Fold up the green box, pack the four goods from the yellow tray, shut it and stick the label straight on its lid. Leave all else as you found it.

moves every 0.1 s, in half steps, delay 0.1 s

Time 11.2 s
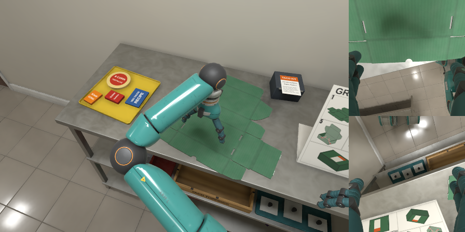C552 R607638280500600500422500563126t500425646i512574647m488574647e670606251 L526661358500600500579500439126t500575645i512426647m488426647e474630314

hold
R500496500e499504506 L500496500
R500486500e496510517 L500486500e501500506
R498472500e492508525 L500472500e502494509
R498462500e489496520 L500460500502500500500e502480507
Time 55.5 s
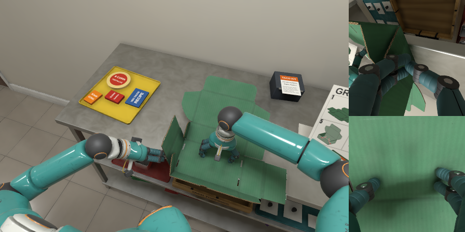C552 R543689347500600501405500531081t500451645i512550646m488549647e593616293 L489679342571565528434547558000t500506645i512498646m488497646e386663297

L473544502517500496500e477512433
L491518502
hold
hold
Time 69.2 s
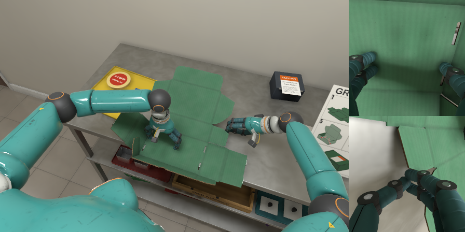C552 R558685373439569538428431510000t500497645i512505646m488505647e590630278 L492689362502600500406502534093t500557645i512447646m488448647e416633357

R450486453524500487500i500499500
R438490468522502485500
R428498482517504480500
R433494498516508475500e503444515
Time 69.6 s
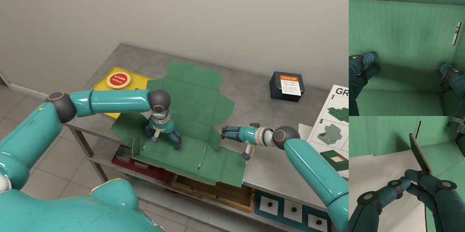C552 R549680363445568549422437500000t500497645i512505647m488505647e598625264 L492689362502600500406502534093t500558645i512447646m488448647e416633357

R441498506512512474500
R450504510508512475500
R457508514506512475500t500501500
R461514523506514477500
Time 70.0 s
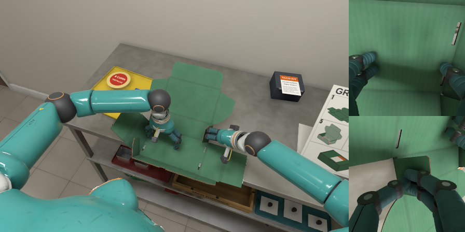C552 R537680363462571559412453500000t500497645i512505647m488504646e597616269 L492689362502600500406502534093t500557645i512447646m488448647e416633357

R463526532504512483500t500500499m500499500
R485520519501504496500
R528490488497494512500
R555476470495488521500t500502500m500498499
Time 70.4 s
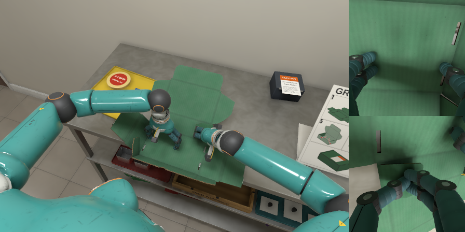C552 R530683368475574563407463505000t500496644i512505647m488505647e593622277 L492689362502600500406502534093t500557645i512447646m488448647e416633357

R555486478492488525500i500498499m500498499e524464452
R547502493489488526500e514496466
R543506500489490526500t500501499i500499499e509524471
R542506490490490524500t500500499e508544467
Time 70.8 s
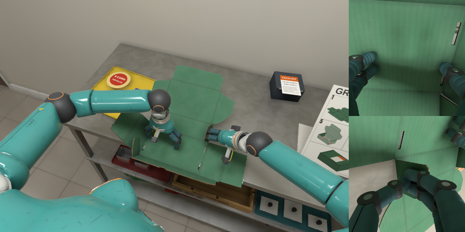C552 R540680362458571556414449500000t500497645i512505647m488505647e598616267 L492689362502600500406502534093t500557645i512447646m488448647e416633357

R543510459486490523500e512540451
R540518429483492520500t500502499i500498499
R529518408482496514500t500502500m500498499
R515520397482498508500
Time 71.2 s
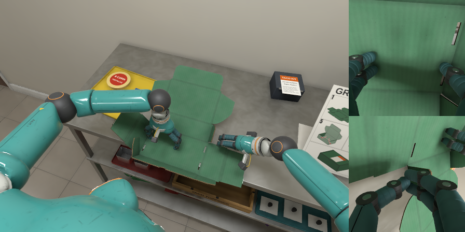C552 R548682353443567547424435501000t500496644i512505646m488504647e600623257 L492689362502600500406502534093t500557645i512447646m488448647e416633357

R500518391
R488514390495500503500
R481510390i500499500e505452421
R479508394e499446430
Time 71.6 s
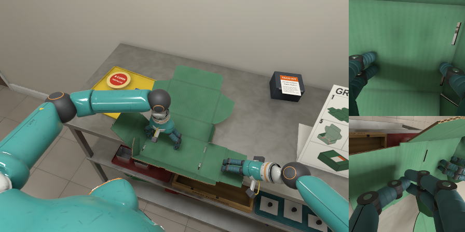C552 R548685330440568541427432506000t500497645i512505646m488505647e603617239 L492689362502600500406502534093t500557645i512447646m488448647e416633357

R474508405
R467510426
R453510466
R447504508
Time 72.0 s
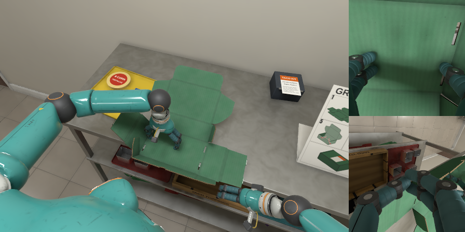C552 R542686309440568541427432506000t500497645i512505647m488505647e602608227 L492689362502600500406502534093t500557645i512447646m488448647e416633356

R466498539
R493496554496500501500
R515496563489500502500m500498499
R524494570482500506500
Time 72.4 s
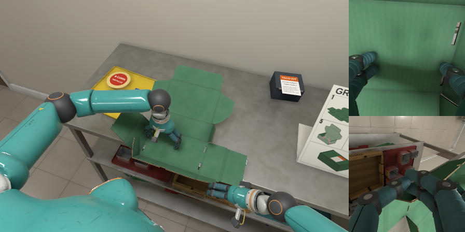C552 R535686314439568540427432507000t500497645i512505647m488505647e603612233 L492689362502600500406502534093t500557645i512447646m488448647e416633356

R524496578470500511500e496534575
R513500581462500511500
R489500578472500504500
R465502566487500493500
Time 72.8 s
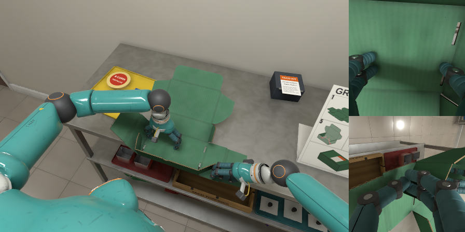C552 R539686329434571526432429520000t500497645i512505647m488505647e602619248 L492689362502600500406502534093t500557645i512447646m488448647e416633357

R442506542491500479500
R429508522490500473500
R426508507495500480500e478484563
R443508496
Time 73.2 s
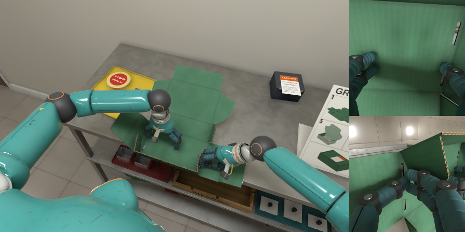C552 R529686339443580519424440526000t500497645i512505647m488505647e598620265 L492689362502600500406502534093t500557645i512447646m488448647e416633357

R502502490501502504500t500501500
R559498486503502513500
R580496468507500522500
R572496452508500525500m500499500
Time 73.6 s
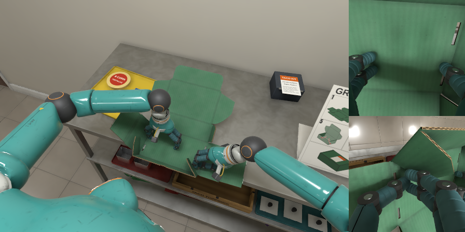C552 R527686337443580520425439527000t500497645i512505647m488505647e599619264 L492689362502600500406502534093t500557645i512447646m488448647e416633357

R556498438508500516500t500500499
R540500436507500506500
R522502460m500498499
Rt500502500m500498499
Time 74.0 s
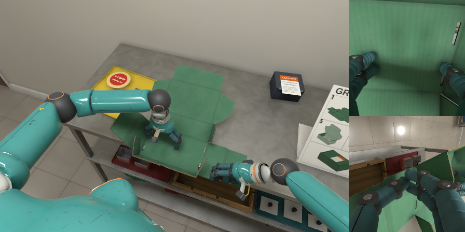C552 R539685323434571525433430522000t500496645i512505647m488505647e603617244 L492689362502600500406502534093t500557645i512447646m488448647e416633357

R501502504500498500500i500498499m500498499
R501502504m500498499
Rt500501499i500499499
Rt500501500m500499500
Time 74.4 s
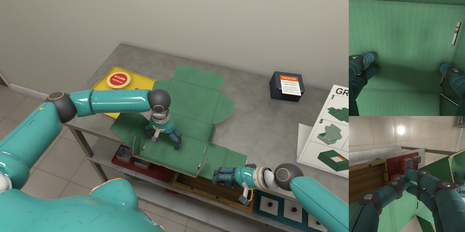C552 R540685322434571525432429521000t500496645i512505646m488505647e603617242 L492689362502600500406502534093t500557645i512447646m488448647e416633357

hold
R501504502m500498499
R504506501i500499500m500498499
Rt500500499
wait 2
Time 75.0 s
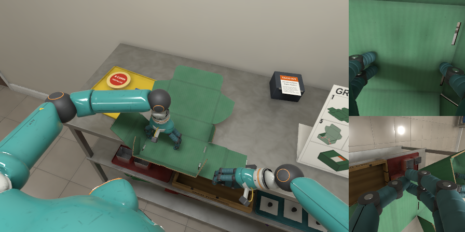C552 R540686322434571525432429521000t500496645i512505647m488505647e603617242 L492689362502600500406502534093t500557645i512447646m488448647e416633357

Rt500502500i500498499m500498499
Ri500498499
hold
Rt500501500i500499500
hold
R508494502487508509500t500500499 L498516501
R519480498468518523500m500499500e499494504 L498496501
R524476504455524532500e500500510 L506486499
R520480511452524536500t500502500i500498499m500498499e497512520 L518484494500500500500t500496500i500502500m500502500
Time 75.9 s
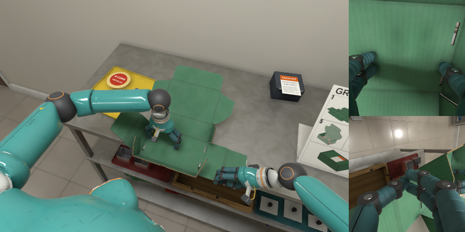C552 R542684321430568522440427533000t500496645i512505647m488505647e603616242 L492689362501600500406501534091t500555645i512447647m488447647e416633357

R511496521452524536500 L521500489t500499500i500500499m500500499
R506504534453524534500 L518516492t500501500
R498516543453524534500t500501500i500499500 L509532496i500499500m500499500
R494518548453524534500t500500499m500499500e479574544 L502534499
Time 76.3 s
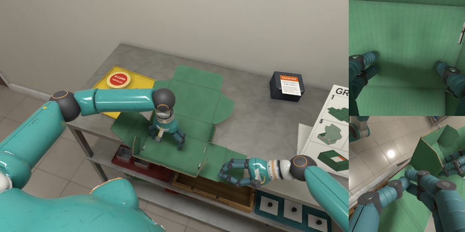C552 R545681326417554515468432566000t500496645i512505647m488505647e602621248 L496688361501600500406501534088t500553645i512448646m488448646e420632357

R496520550455524534500t500500499e473588537 L498530500
R496524549455524532500e468588531
R498520551455524532500t500501500i500499499m500498499e464582530 Lt500499501m500498500
R497518553453524532500t500502500i500499499e460578529 Lt500498501i500498501
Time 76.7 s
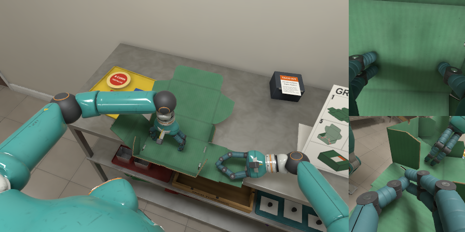C552 R544684336408536515497454589000t500496645i512505647m488505647e597638257 L496689361502600500406501533090t500555645i512448646m488448646e421633356

R495518552453524532500e456574526
R496518550455526534500e455568524 Lm500497500
R497512538467520525500t500501500e465546516 Li500497501
R500506518485508511500e484520506 Lt500497501
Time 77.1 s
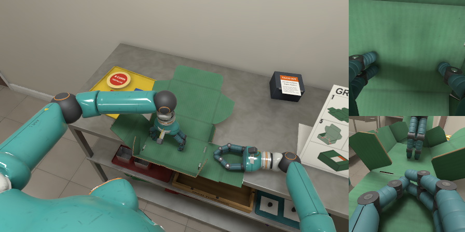C552 R543687347404519523521489597000t500496645i512505647m488505647e587654263 L496689361502600500406501533090t500555645i512448646m488448646e421633356

Li500497501m500496500
hold
Rt500500499 Li500496501
Lt500497501
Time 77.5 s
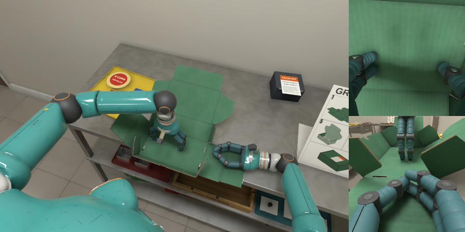C552 R542688349404516525525497597000t500496646i512505647m488505647e585656264 L496689361501600500406501533091t500555645i512448646m488446646e421633356

Lt500496501
R500500502t500502499i500498499m500498499 Lm500501500
Lm500502500
R501500502m500498499 Li500496501
hold
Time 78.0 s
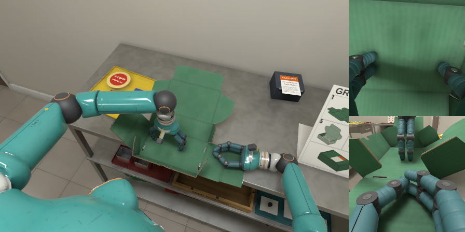C552 R542688348404516525525496597000t500496645i512505646m488504647e585656264 L496689361501600500406501533091t500555645i512448646m488446646e421633356

Lt500496502i500495501
hold
Rt500497501i500503501m500503501 L498530500t500495502
Rt500473507i500525506m500524506 Li500495501
Rt500436502i500557503m500558503
Rt500416484i500579489m500584486
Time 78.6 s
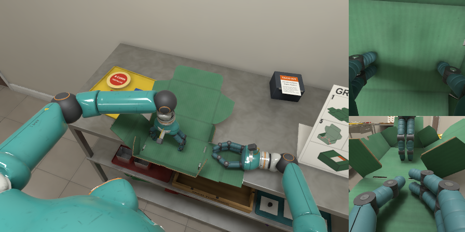C552 R542687348405516525525496597020t500481650i512518651m488517651e585656264 L496689361501600500406501533090t500555646i512448647m488446646e421633356

Rt500432476i500567482
Rt500465482m500539483 Li500494501
Rt500484488i500520487m500519487 Lt500495500
Rt500492494i500512491m500512491
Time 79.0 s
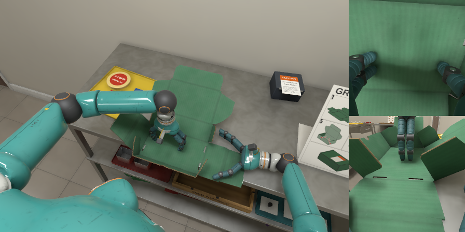C552 R542687348404516525525496597126t500405632i512593636m488593636e585656264 L496689361501600500406501533090t500554646i512448647m488446646e421633356

hold
Rt500498497i500504496 Li500494500
R502504511
R499510529500496500500e474508539
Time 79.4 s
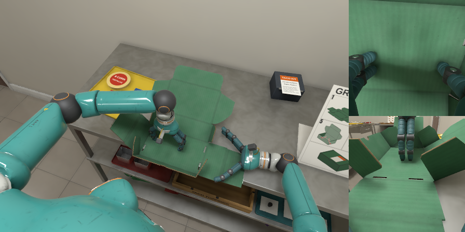C552 R542687349405516525525496597126t500399626i512602629m488602629e585656264 L496689361502600500406502533090t500554645i512447647m488446646e420633356

R494512542500492500500e461508560
R485512546500492500500
R476512539500492500500
R465506533500494500500
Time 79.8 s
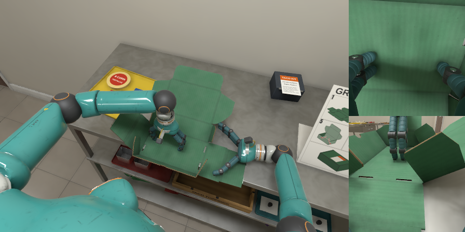C552 R540690356403515520520496598126t500399626i512602629m488602629e579657275 L496689361501600500406501533090t500554645i512447647m488446646e421633356

R461502515500494498500
R469498490 Lt500496501
R479496470
R483494459502500500500i500501499
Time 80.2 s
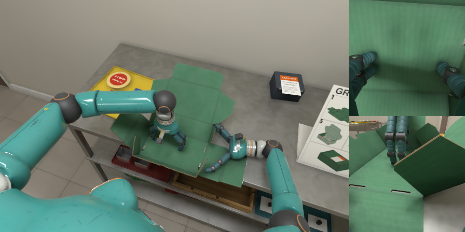C552 R533689357403516517516496599126t500399626i512602629m488602629e575658279 L496689361501600500406501533090t500554645i512447647m488446646e421633356

R484492455
R482492454i500501499 Li500494500
R482494463502504500500e523504448
R482494479502512500500i500501499
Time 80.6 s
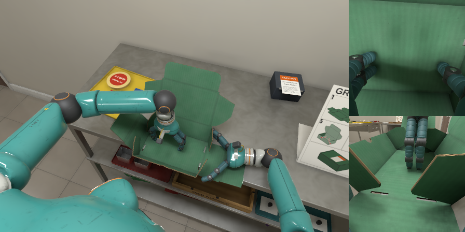C552 R529687348403516518517494598126t500399626i512602628m488602629e581660267 L496689361501600500406501533090t500554645i512447647m488446646e421633356

R485494494500520500500t500505505i500500501m500494503
R487494509500522502500i500499500
R494494517500518502500
R499496514500510500500t500501500i500496503m500500501
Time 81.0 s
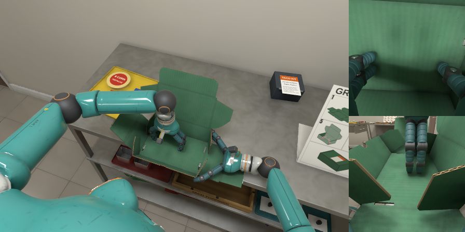C552 R526686347406516531531494595126t500402629i512604627m488596632e584662257 L496689361501600500406501533090t500554645i512447646m488446646e421633356

R502498509500504500500t500504503m500500501
R503498505t500506505i500499501m500497502 Li500493500
R503498503
R503498503498500500500t500505503
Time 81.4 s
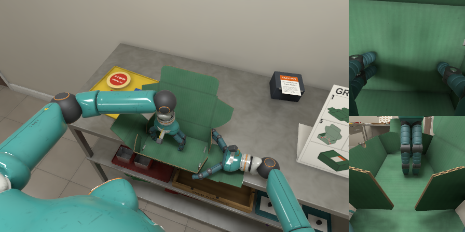C552 R526685348407516534533495594126t500404631i512602629m488595634e584662256 L496689361501600500406501533090t500554645i512447646m488446646e421633356

Ri500496503m500498501
R503500503t500503502
R504500501i500495503
R504498501t500503502i500496503m500498501 Lt500495502
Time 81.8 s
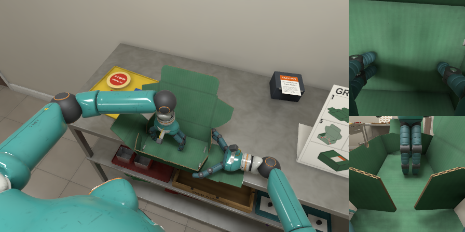C552 R527685348407516533533495594126t500406632i512600630m488592635e584661256 L496689361501600500406501533090t500554645i512447646m488446646e421633356

R504498501498500501500t500504503i500496503 Li500493501
Rt500505504m500497502
R505500503t500506504i500495503m500496502
R505500503t500507504i500493504m500494503
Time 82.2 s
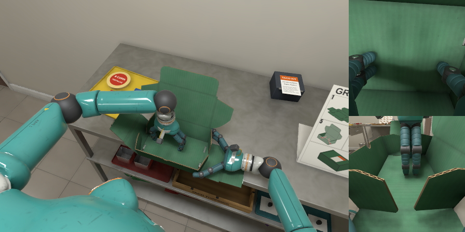C552 R527684348407516533533496594126t500408634i512598631m488590636e585661256 L496689361501600500406501534090t500554646i512447647m488446646e421633356

R503500503t500508504i500493504m500493503 Li500493500
R503500503t500507504i500494503m500493503 Lt500496500
Rt500507504i500495503m500493503
Rt500507504i500495503m500493504
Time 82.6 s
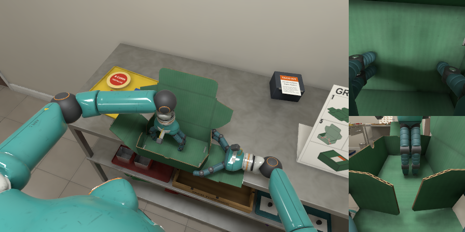C552 R528684348407516533533496594126t500413637i512593634m488585638e585661256 L496689361501600500406501534090t500554646i512447647m488446646e421633356

Rt500507504i500495503m500492504
Rt500508504i500495503m500491505
R500502502t500509505i500495503m500490505
Rt500509505i500495503m500489506
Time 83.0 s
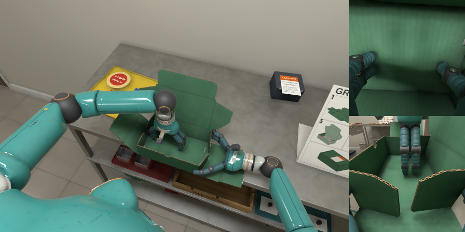C552 R528684348407516533533496594126t500416639i512589636m488583640e585661256 L496689361501600500406501534090t500554645i512447647m488446646e421633356

Rt500510505i500495503m500487506
Rt500511505i500494503m500485506
Rt500513505i500494503m500483506
Rt500514506i500495503m500483507
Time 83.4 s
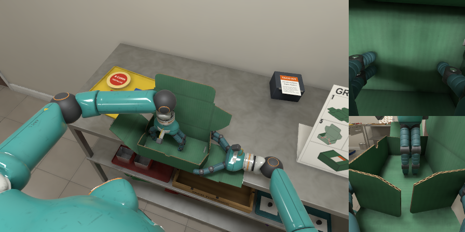C552 R528684348407516533533496594126t500419641i512584639m488579642e585661256 L496689361501600500406501533090t500554645i512447647m488446646e421633356

Ri500488505m500486505 Li500492499
Rt500518507i500484507m500481507
Rt500520508i500485507m500480507
Rt500517507m500483506 L498520500
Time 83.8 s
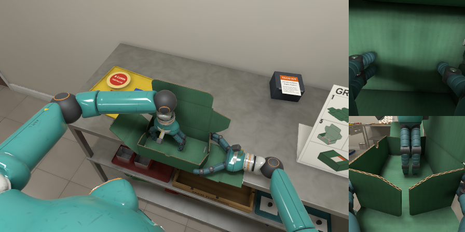C552 R528684348407516533533496594126t500419641i512577643m488576644e585661255 L496689361501600500406501533090t500554645i512447646m488446646e421633356

Rt500505503i500497501m500496502 L498486500i500492500
Rt500500499i500503498m500502499 L498444500
Rt500499498i500504498m500504499 L498408501t500499500i500503500
Rt500498498i500505499m500504499 L489408502t500498499i500506500m500506500
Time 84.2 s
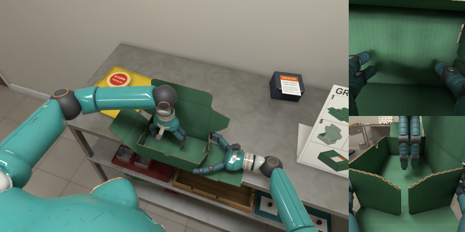C552 R528684349407516534533496594126t500417640i512579643m488577644e585661256 L496681361501600500406501534090t500551646i512440646m488447646e420630357

Rt500497497i500504499m500504498 L467424508497500495500t500492499i500513500m500513500
Rt500495497i500506497m500507496 L445438515494500490500i500513500m500513500
Rt500494496i500502499m500505497 L418454523493500488500t500494500i500513500m500505500
Rt500504503i500492504m500494503 L402464530493500486500t500497500i500506500m500504500
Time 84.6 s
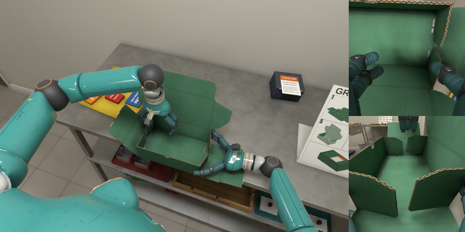C552 R528684349407516533533496594126t500410635i512588638m488584641e585661256 L488665363506600498406507533071t500544645i512453646m488458646e413622359

Rt500519509i500480509m500482507 L396468530494500484500t500497500i500506500
Rt500532514i500470512m500472510 L394470530494500482500t500502500m500505500
Rt500535512i500471510m500472508 L396478530492502482500t500489499i500514499m500512499
Rt500524508i500484505m500480506 L402492530489502477500t500495500i500503500m500503500e389498456
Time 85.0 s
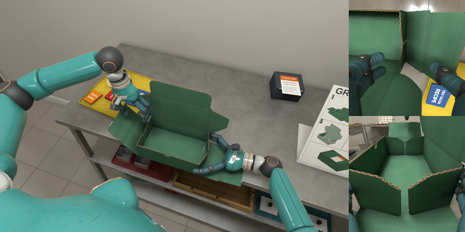C552 R528684348407516533533496594126t500419640i512575645m488575645e585661256 L465657370519598494408520533064t500542645i512460646m488462646e388621356

Rt500524509i500485506m500480507 L415514527484500463500t500499500i500498500m500497500
Rt500516507i500491504m500486505 L424534525482500448500t500504501i500495501
Rt500510505i500496502m500491504 L428546526479500441500
Rt500507504i500498501m500493503 L432550525481500444500t500502500
